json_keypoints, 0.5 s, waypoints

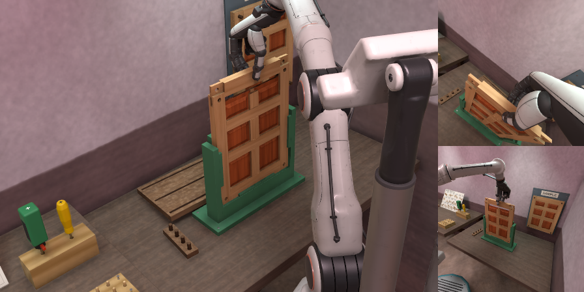R 527 -430 468, -11 7 -99, 98 -14 -12, 18, tips 23 48 178, 31 88 176, 6 85 175, -14 57 94, -31 55 85. Base. Camera -205 745 1133, 49 -67 -55, -83 -56 -5
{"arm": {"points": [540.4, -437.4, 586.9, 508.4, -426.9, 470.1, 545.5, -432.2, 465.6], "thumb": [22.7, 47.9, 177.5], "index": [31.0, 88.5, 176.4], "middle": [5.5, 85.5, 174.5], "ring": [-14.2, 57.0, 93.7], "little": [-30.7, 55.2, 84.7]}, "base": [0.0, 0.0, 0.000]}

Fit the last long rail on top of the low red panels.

{"arm": {"points": [540.6, -437.0, 569.9, 516.2, -427.6, 452.3, 538.8, -430.9, 449.5], "thumb": [25.8, 79.2, 166.4], "index": [29.6, 72.6, 170.8], "middle": [6.4, 70.6, 167.0], "ring": [-14.3, 57.0, 93.7], "little": [-30.3, 55.2, 84.8]}, "base": [0.1, -0.3, 0.000]}
